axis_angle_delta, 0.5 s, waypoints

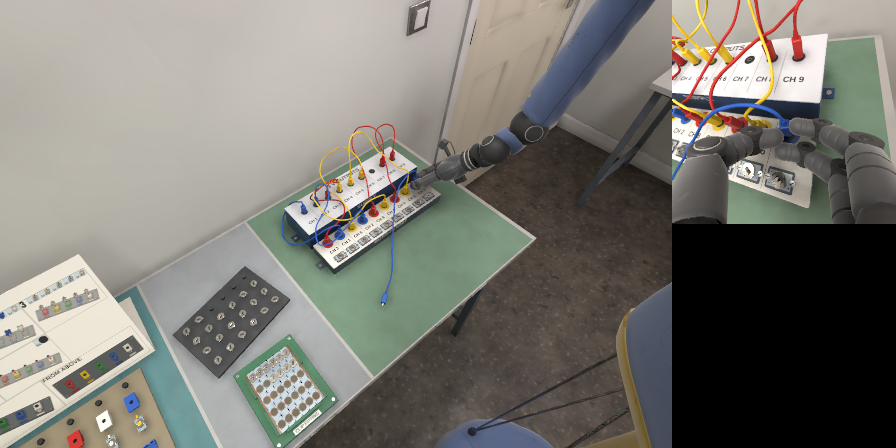R 440 -742 59, 68 -15 -72, -48 -83 -28, 0, tips 0 -12 160, 15 15 162, -15 0 157. Base. Camera 494 119 921, 15 -60 -79, -98 -20 -4

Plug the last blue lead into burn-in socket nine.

position: -0.2 0.0 -0.1; rotation: -0.45 0.89 -0.01 0.7; thumb: 0.0 2.2 -1.6; index: 0.0 -2.6 -1.7; middle: 0.0 -1.0 -0.7
base: 0.0 0.0 0.0
